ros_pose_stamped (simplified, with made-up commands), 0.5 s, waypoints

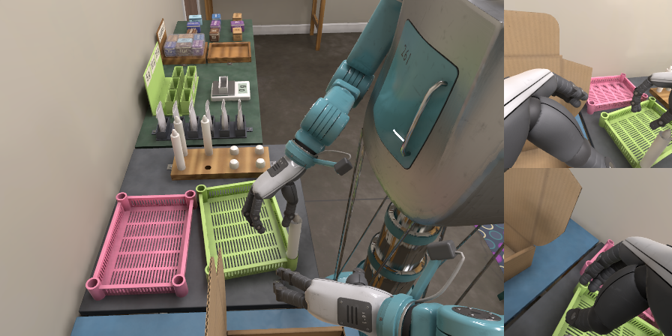R 352 91 190, -2 27 -96, 98 19 4, 36, tips 15 21 124, 21 72 126, 4 72 125. L 296 251 265, 1 -74 -67, -100 -1 -1, 96, tips 15 12 123, 21 -106 124, 4 -106 125. Base. Camera 402 525 742, -2 -74 -68, -100 4 -1
right_pose: {position: {x: 0.3518, y: 0.0905, z: 0.1900}, orientation: {x: -0.628, y: -0.767, z: -0.099, w: 0.091}}
right_gripper: {position: 0.0358}
right_thumb: {thumb_x: 0.0149, thumb_y: 0.0213, thumb_z: 0.1245}
right_index: {index_x: 0.0213, index_y: 0.0719, index_z: 0.1255}
right_middle: {middle_x: 0.0042, middle_y: 0.0723, middle_z: 0.1254}
left_pose: {position: {x: 0.2955, y: 0.2512, z: 0.2646}, orientation: {x: 0.648, y: -0.646, z: 0.289, w: 0.283}}
left_gripper: {position: 0.0960}
left_thumb: {thumb_x: 0.0152, thumb_y: 0.0119, thumb_z: 0.1231}
left_index: {index_x: 0.0212, index_y: -0.1056, index_z: 0.1243}
left_middle: {middle_x: 0.0041, middle_y: -0.1062, middle_z: 0.1253}
base: {forward: 0.0000, left: 0.0000, turn_left: 0.000}

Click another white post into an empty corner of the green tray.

right_pose: {position: {x: 0.4874, y: -0.0572, z: 0.2016}, orientation: {x: -0.700, y: -0.698, z: -0.117, w: 0.097}}
right_gripper: {position: 0.0356}
right_thumb: {thumb_x: 0.0150, thumb_y: 0.0210, thumb_z: 0.1245}
right_index: {index_x: 0.0212, index_y: 0.0711, index_z: 0.1256}
right_middle: {middle_x: 0.0042, middle_y: 0.0724, middle_z: 0.1254}
left_pose: {position: {x: 0.2957, y: 0.2511, z: 0.2647}, orientation: {x: 0.648, y: -0.646, z: 0.288, w: 0.283}}
